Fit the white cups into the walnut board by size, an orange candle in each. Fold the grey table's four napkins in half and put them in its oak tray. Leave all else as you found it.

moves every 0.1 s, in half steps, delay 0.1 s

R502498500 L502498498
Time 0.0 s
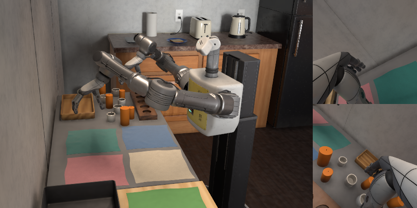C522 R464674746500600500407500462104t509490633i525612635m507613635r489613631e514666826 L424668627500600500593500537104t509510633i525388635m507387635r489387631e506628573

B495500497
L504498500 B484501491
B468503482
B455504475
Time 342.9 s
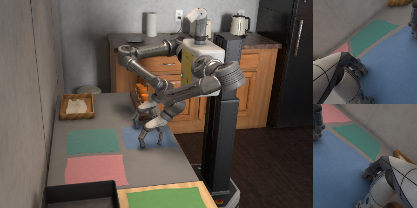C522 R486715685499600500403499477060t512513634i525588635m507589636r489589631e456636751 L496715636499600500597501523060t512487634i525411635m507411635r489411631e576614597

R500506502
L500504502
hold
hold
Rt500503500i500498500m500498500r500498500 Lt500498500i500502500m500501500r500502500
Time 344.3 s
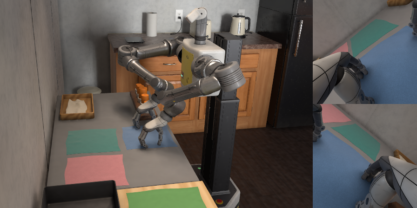C522 R486715685499600500403499477057t512512634i525583636m507587635r489577631e457637751 L496715636499600500597501523056t512488634i525414636m506417635r489423631e576614596

Rt501508499i500495499m500498499r500503500 Lr500505500
Rt502524497i499487498m500493499 Li500505500m500505500r500505500
Rt504539491i498478495m500488498r500504500 Li500506500m501500500r500505500
Rt504541488i498474493m500487497r500499500 Lr500505500
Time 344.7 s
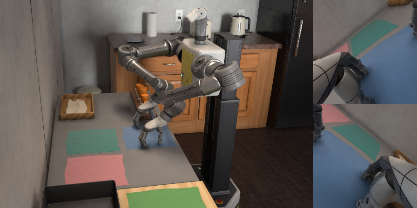C522 R486716685499600500403499477051t513516633i525582636m507585635r489578631e457637751 L496715636499600500597501523056t512489634i525416636m506418635r489429631e576614596

Rt502529489i498476493m500487497r500495500 Lt500497500i499502500m500501500r500496500
Rt500515495i499485496m500488499r500492500 Lt501481498i499510498m500505499r500491500
Rt499512496i499485496r500491500 Lt503466494i498519496m499510498r500492500
Rt500515494i498483494m499492499r500491500 Lt504456488i498525494m499514496r500497500
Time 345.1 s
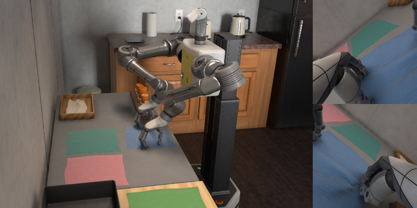C522 R486716685499600500403499477000t519550627i524563633m507567632r489572631e457637751 L496716636499600500597501523049t513485634i525420635m507420635r489425632e576614596

Rt500517492i498480493m499493498r500491500 Lt504460487i499520495m500514497r500503500
Rt501517492m500493499 Lt501479491i499514496m500514497r500507500
R503504504t501519491i497479492m500494499r500495500 Lt499488496i499512497m500512498r500509500
Rt501520490i494479492m500494499r500496500 L502502502t499489496i499512496m500510498r500509500
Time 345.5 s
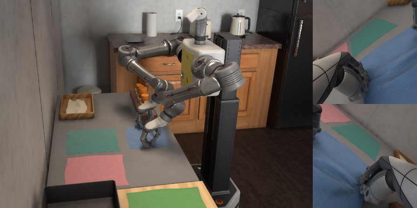C522 R486716685499600500403499477000t519550628i527561634m506562632r489562631e457637751 L496716636499600500597501523000t520448625i524439631m506436631r489429632e576615596

Rt501521489i494478491m500493497r500496500 Lt500488495i498514495m500507499r500508500
Rt502521489i496477490m500493497r500497500 Lt500487494i498516495m500506500r500507500
Rt502522489i498476490m500493498r500497500 Lt500486493i498517494m500506499r500506500
Rt502523489i494477490 Lt500484493i498518493m500505499r500505500
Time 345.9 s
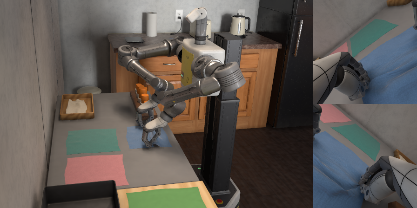C522 R486716685499600500403499477000t519551629i527560635m506560632r489558632e457637751 L496716637499600500597501523000t520447626i524440633m506444631r489438632e576615596

Rt502523488i493477490m500492497r500497500 Lt501483492i497519493m499506499r500504500
Rt502524487i495475488m500492496 Lt501482491i496519492r500503500
Rt502524487i494475488m499491496r500497500 Lt501481490i495520491m500506498r500503500
Rt502525486 Lt501481490i492518492m500506498r500504500
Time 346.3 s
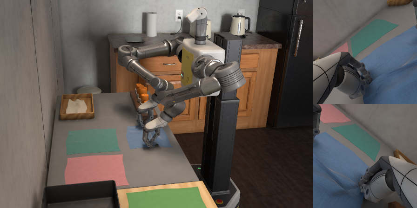C522 R486715685499600500403499477000t519551629i526559636m507559634r489555632e456637751 L496716636499600500597501523000t520445627i530445633m505449631r489444632e576615596

Rt502524486i494475488 Lt501482491i491516493
Rt502524486m500491496 Lt501482490i492518492r500503499
Rt502524487i494474488r500499500 Lt497515507i496499502m501494505
Rt502524486 Lt497513507i495501502m501496505
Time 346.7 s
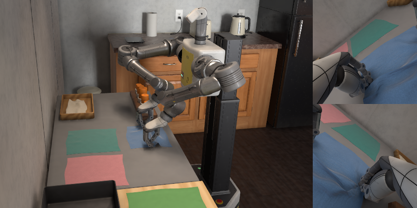C522 R486715685499600500403499477000t519552629i526558636m506557634r489553632e456637751 L496716637499600500597501523000t520443627i529445634m506453630r489448631e576615596

Rt502525486 Lt498510506i497504500
Rt502525486i494474488m500491496r500499500 Lt499506504i498505499
R500500500500500500500t502525486 L500500500500500500500t499504503
Rt503526486 Lt499503502
